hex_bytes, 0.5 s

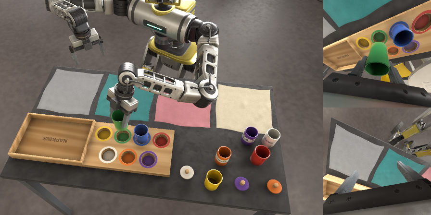R -320 831 844, 0 100 0, 87 0 49, 110. L -165 843 522, -25 93 -27, 74 0 -67, 56. Base. Camera 1003, 0 82 57, 100 0 0

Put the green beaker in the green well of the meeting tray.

8008008008008008000008B67C2A69800800800889800800800
